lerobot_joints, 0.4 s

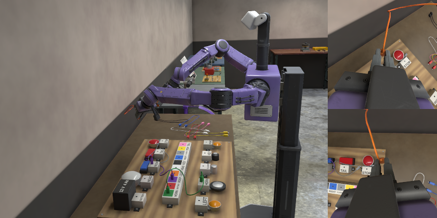R joints 130 -2 47 81 -59 -43 67, 624 67 246, 57 21 -80, 34 -94 0, 12. L joints 110 64 68 84 -45 -51 -19, 660 321 248, 57 -47 -68, -64 -77 0, 12. Torso joints 745. Base. Camera 65 1767 749, 29 -91 -29, -96 -29 -4
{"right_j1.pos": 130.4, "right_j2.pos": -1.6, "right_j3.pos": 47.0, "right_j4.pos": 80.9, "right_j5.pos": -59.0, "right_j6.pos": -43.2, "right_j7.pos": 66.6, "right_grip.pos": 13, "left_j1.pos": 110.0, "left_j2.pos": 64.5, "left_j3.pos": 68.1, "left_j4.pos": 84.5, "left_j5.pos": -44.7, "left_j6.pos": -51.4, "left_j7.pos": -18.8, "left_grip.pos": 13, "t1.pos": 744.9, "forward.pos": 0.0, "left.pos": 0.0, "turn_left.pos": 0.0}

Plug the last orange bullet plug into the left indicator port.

{"right_j1.pos": 130.5, "right_j2.pos": -1.6, "right_j3.pos": 47.0, "right_j4.pos": 80.9, "right_j5.pos": -59.0, "right_j6.pos": -43.2, "right_j7.pos": 66.6, "right_grip.pos": 0, "left_j1.pos": 110.1, "left_j2.pos": 64.6, "left_j3.pos": 68.1, "left_j4.pos": 84.6, "left_j5.pos": -44.8, "left_j6.pos": -51.4, "left_j7.pos": -18.7, "left_grip.pos": 0, "t1.pos": 744.9, "forward.pos": 0.0, "left.pos": 0.0, "turn_left.pos": 14.6}
